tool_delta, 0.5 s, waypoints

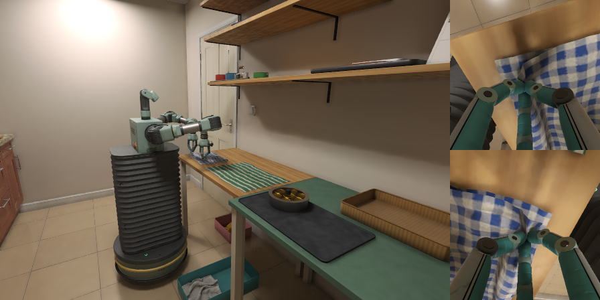R -164 491 1775, -3 100 -2, -96 -3 -27, 0, tips 0 -7 146, 9 7 147, -4 2 145. L -284 492 2009, -2 100 -2, 70 3 71, 0, tips 0 7 147, 7 -4 146, -7 -5 147. Base. Camera 546, 0 24 97, 100 -1 0

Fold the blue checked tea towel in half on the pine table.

R502506522504498500527t500523485i472483477m527485477 L501494522496499500528t500476484i472515478m529518476 B501500500
